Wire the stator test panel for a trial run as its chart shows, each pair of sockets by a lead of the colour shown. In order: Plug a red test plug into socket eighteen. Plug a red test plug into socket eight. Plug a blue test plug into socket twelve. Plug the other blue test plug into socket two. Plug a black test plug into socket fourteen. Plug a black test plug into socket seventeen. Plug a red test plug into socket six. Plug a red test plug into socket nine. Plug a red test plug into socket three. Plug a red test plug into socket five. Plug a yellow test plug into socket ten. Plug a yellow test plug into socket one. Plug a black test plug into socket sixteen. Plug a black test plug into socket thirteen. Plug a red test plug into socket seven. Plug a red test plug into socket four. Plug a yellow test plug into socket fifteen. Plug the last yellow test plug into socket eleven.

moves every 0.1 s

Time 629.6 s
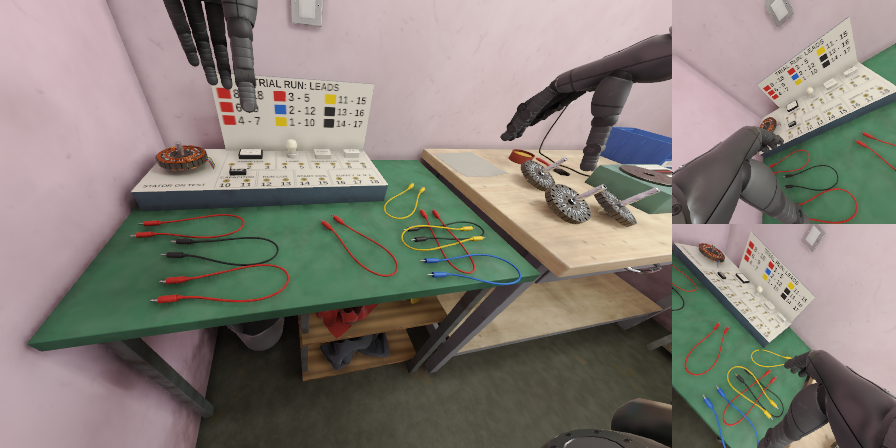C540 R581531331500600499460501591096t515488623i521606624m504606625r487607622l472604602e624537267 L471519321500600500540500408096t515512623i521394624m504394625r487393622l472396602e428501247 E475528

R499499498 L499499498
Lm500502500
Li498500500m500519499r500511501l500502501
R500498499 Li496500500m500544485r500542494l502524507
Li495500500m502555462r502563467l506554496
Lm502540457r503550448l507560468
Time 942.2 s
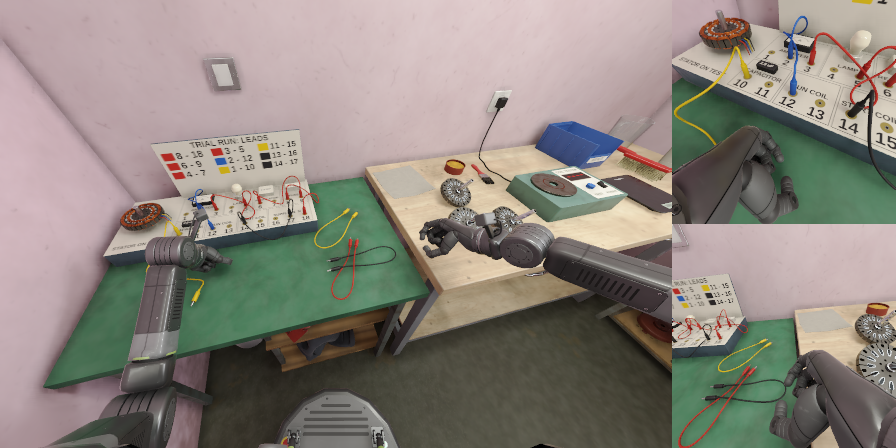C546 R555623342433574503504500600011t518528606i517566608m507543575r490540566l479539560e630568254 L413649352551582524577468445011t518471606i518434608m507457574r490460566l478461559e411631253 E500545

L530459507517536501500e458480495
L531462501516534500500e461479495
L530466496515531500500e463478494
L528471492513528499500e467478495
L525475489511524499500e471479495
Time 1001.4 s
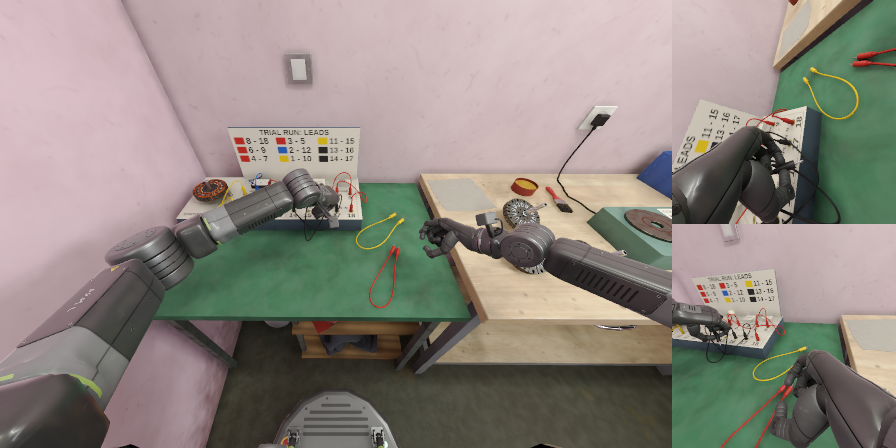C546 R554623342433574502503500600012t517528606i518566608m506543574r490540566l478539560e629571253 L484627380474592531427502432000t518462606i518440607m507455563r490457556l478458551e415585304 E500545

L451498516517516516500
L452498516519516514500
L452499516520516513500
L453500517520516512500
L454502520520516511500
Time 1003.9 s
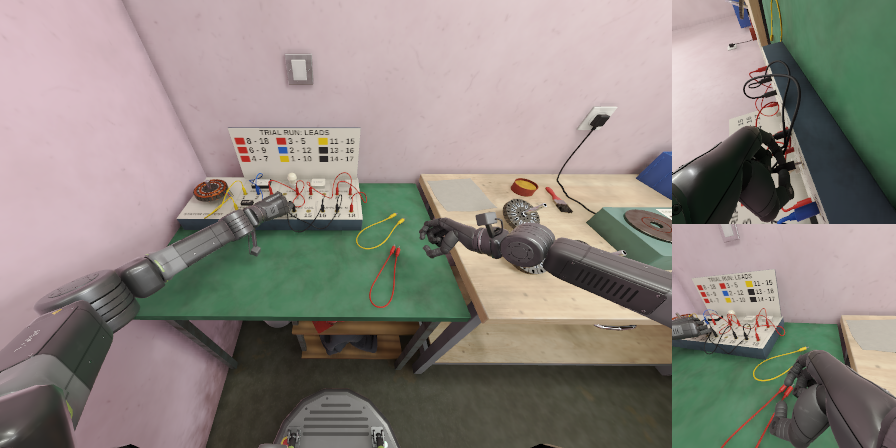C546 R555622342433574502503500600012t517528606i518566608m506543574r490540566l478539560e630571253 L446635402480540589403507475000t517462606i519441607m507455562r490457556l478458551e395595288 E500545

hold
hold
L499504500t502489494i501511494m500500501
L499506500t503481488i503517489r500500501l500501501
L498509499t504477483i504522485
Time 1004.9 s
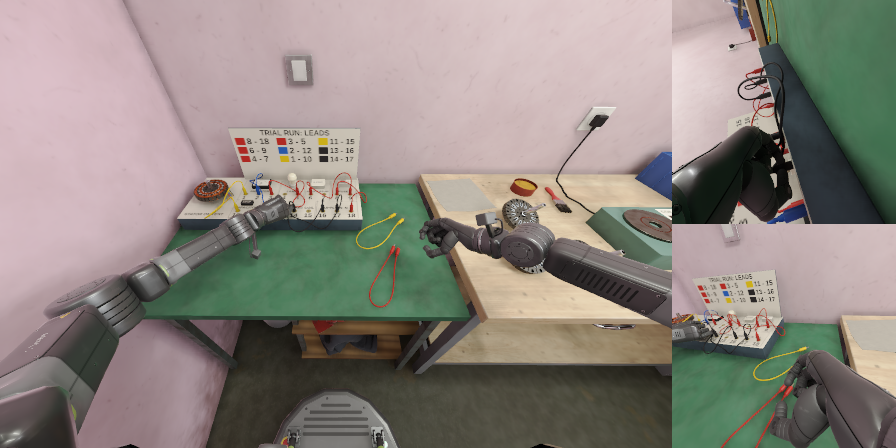C546 R555622342433574503503500600012t517528606i518566608m506543574r490540566l478539560e630571254 L445639402481539590403508476000t515460605i518441607m507455563r489457556l478458551e397598288 E500545

L497524500
L497524500
L497523500
hold
hold
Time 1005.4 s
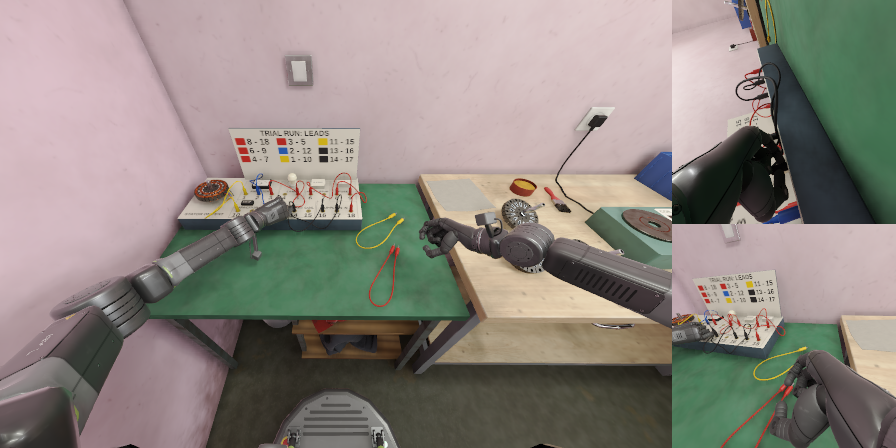C546 R554622343433574503503500600012t517528606i518566608m506543574r490540566l478539560e629571255 L445640403481539590403509476000t511460604i518440607m507455562r489457556l478458551e398600289 E500545

hold
L499509500
L501498501t510479486
L501497501t509485491i504517489m500500503r500500502l501501502
L501498501t506498498i501506496m500501506r501503504l500501503
Lt504508502i499497500m500503509r501502508l501502507
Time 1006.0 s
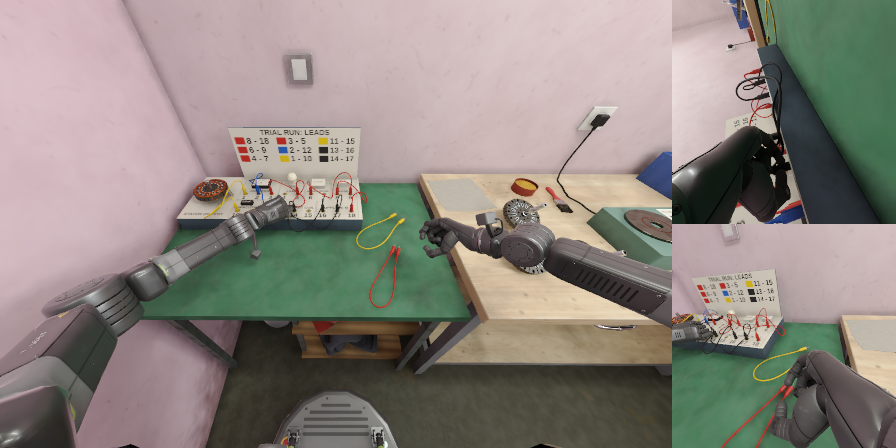C546 R555622342433574502503500600012t517528606i518566608m506543574r490540566l478539560e630571253 L445639401481541589403507476000t514461605i518441607m507456565r490458558l478459553e396597287 E500545

Lt504509503i499496501m500501509l501501504
Lt503509503i499495501m500500503
Lt501504500m500499502r500500502l500500502
Lt500500499i500496500m499499502r500500502
L502498500t499501499i499494500
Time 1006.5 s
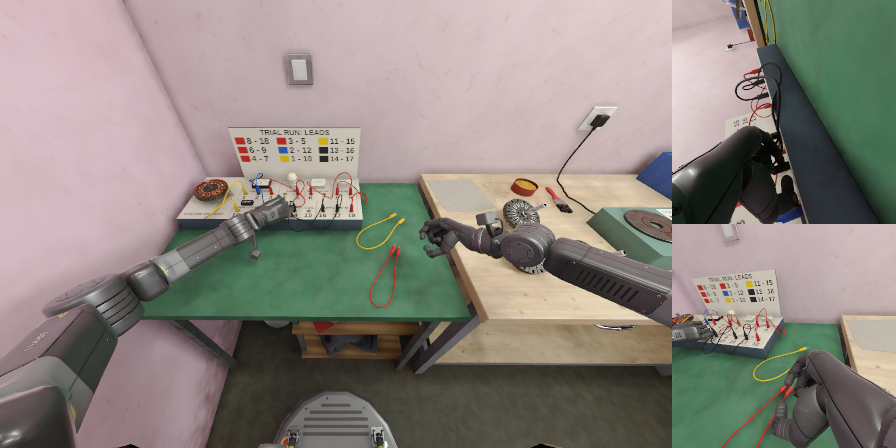C546 R555622342433574502503500600012t517528606i518566608m506543574r490540566l478539560e630571253 L445639402480540589403506476008t518470607i518438607m506457573r490460565l478460558e397598288 E500545

L503495496t499502500i499493501
L504492491499499500500i499493501l501501501
L505487486495496499500t500504500i499491500
L505482481490492497500t500503500i499493500
L505479479484488494500t499505500i498491500
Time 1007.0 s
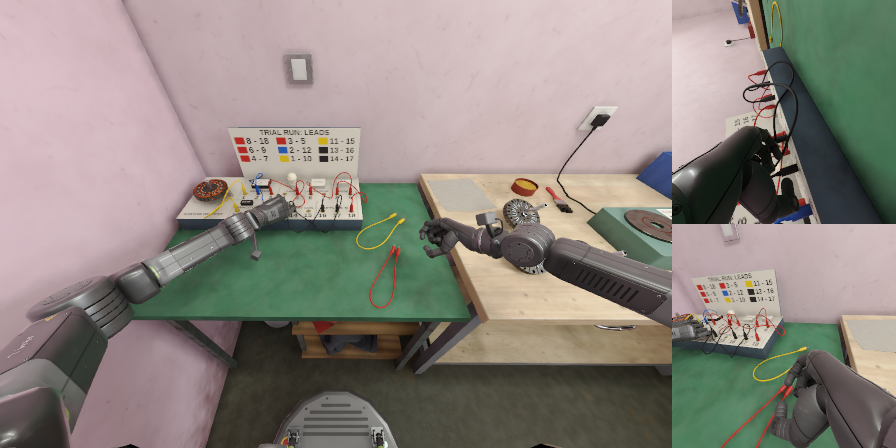C546 R555623342433574502503500600012t517528606i518566608m506543574r490540566l478539560e630571253 L447636396477547585405506470017t517474606i517428607m506456575r490460566l479461559e393596285 E500545

L502480479479485492500t499504500i499496500
L500481479477483490500t499506500
L499482478478483489500t499505500
L499483477478483488500t499505500i500499500
L497484477479484487500e496484504
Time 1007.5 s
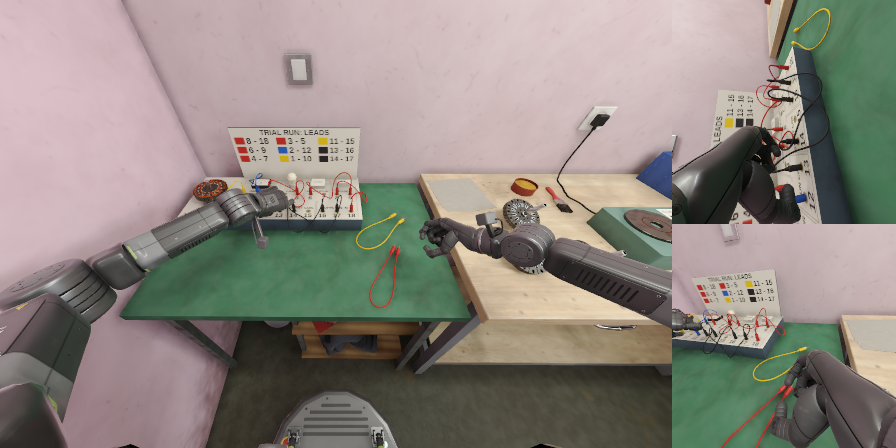C546 R555623342433574502503500600012t517528606i518566608m506543574r490540566l478539560e630571253 L446628385468577554418505444026t516482606i516424608m506456575r490460566l479461559e389587288 E500545

L496485477480484486500t499505502i499497502
L494486476481483484500
L494488476482483483500
L493489475483483482500
L493491475485484481500
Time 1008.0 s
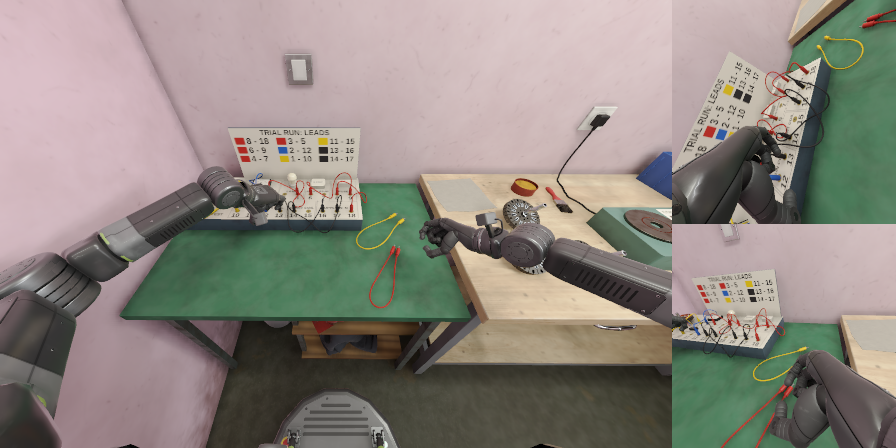C546 R555623342433574502503500600012t517528606i518566608m506543574r490540566l478539560e630571253 L445623372482597518438503421033t515486608i515421610m506456575r490460566l479461559e386582287 E500545

L492492474486484480500t501497498i501502498
L492493474487484480500t501494499i501505499m500500499r500500499
L491494473488483479500t501498499i501501499r499500500
L491495474489483478500t500497499i500501499
L491496473490483477500t501492498i501508497m501500498r500500498l500500498
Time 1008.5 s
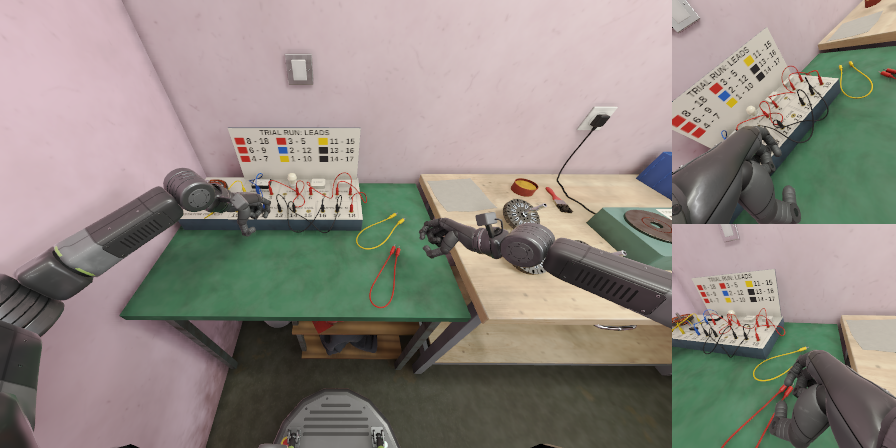C546 R555623342433574502503500600012t517528606i518566608m506543574r490540566l478539560e630571253 L442620359515599496464502407027t516482607i516423608m506456574r490460566l479461560e377583277 E500545

L491497473492484476500t500499500i500503500m500500501r501500500l500500501
L491499473494484476500t501497500i501504501m500500501l500500501
L491501473495484476500i500503501r500500501l500500501
L492504474496484477500i500505500e480489460
L493507479498486479500t500497500i500505500
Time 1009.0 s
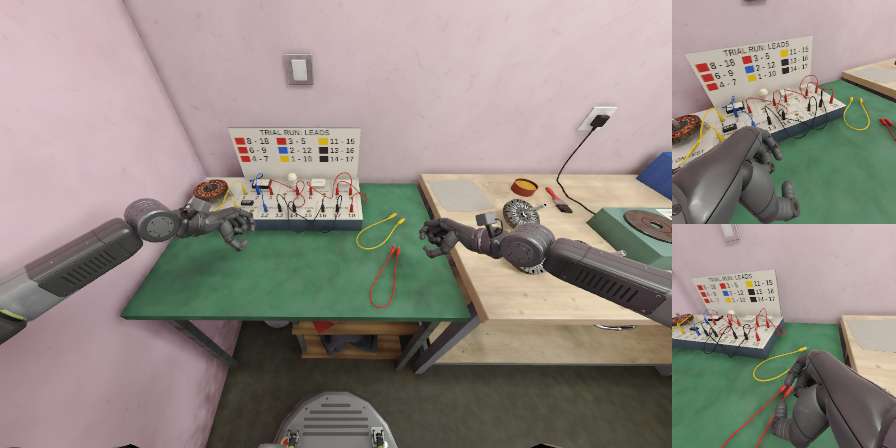C546 R555623342433574502503500600012t517528606i518566608m506543574r490540566l478539560e630571253 L440620346554584496492500400018t517477606i517431608m506456574r490460566l479461560e367581258 E500545

L495509485499489483500t500496500
L498508492500494490500
L500505497t500497500
Lt500497499i501506498m500500499r500500499l500500499
Lt501500500i500501500m501500500r499500500l501500500
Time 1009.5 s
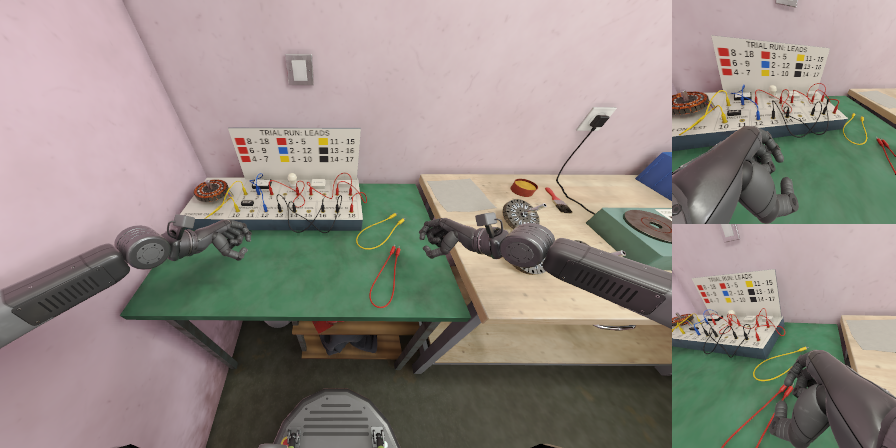C546 R555623342433574502503500600012t517528606i518566608m506543574r490540566l478539560e630571253 L439623342567574502502500400011t517472606i518435608m506456574r490460566l479461560e364579251 E500545

Lt500498499i500502499m501500500
Lt500500501i499497501m500500501r500500501l500500501
hold
Lt500501500
Ll500500499
L501499501
hold
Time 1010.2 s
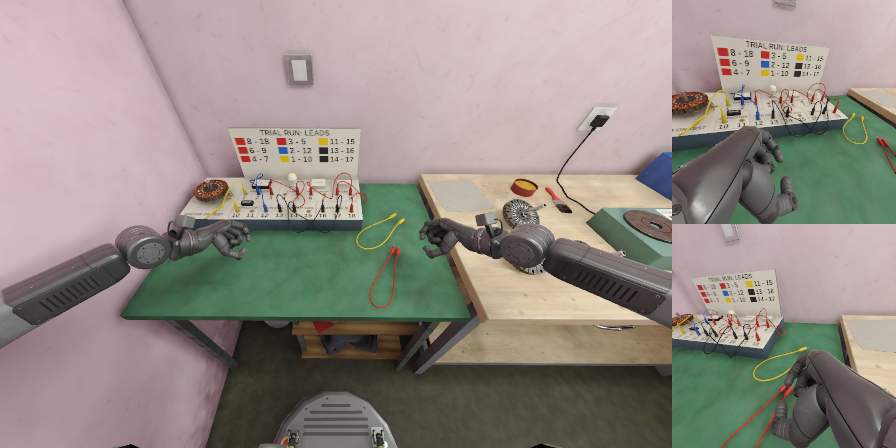C546 R555623342433574502503500600012t517528606i518566608m506543574r490540566l478539560e630571253 L439623342567574502502500400011t517472606i517434608m506457574r490460566l478461560e364580252 E500545

hold
hold
L500500499
B501497492
B502492479
B503487464
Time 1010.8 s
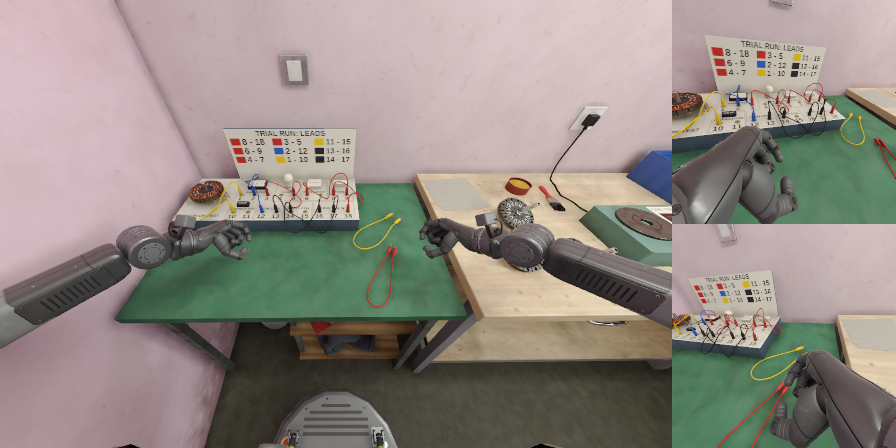C546 R555622342433574502503500600012t517528606i518566608m506543574r490540566l478539560e631571254 L440623342567574502502500400011t517472606i517434608m506457574r490460566l478461559e366580252 E500545

B504483452
B505479441
B505476433
B505474430
B505474430
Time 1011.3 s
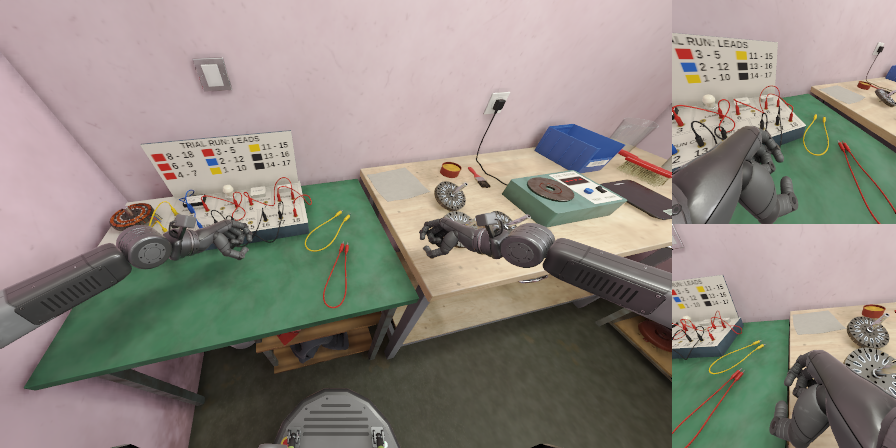C546 R555623342433574502504500600012t517528606i518566608m506543574r490540566l478539560e630571253 L439623342567574501502500400011t517472606i517434608m506457574r490460566l478461559e365580251 E500545

B505475432
B504478439
B504482448
L498499499 B503486461
B502491474
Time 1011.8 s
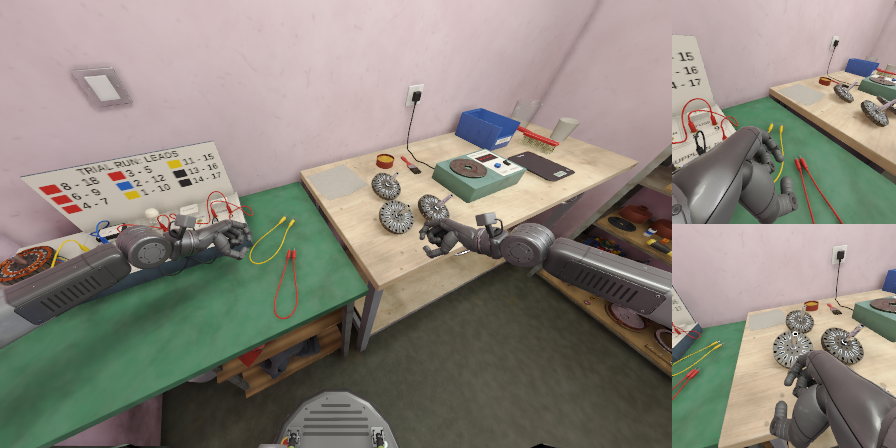C546 R554623342433574502503500600012t517528606i518566608m506543574r490540566l478539560e629571253 L439623342567575501502500400011t517472606i517434608m506457574r490460566l478461559e364580252 E500545

B501496488
hold
hold
hold
hold
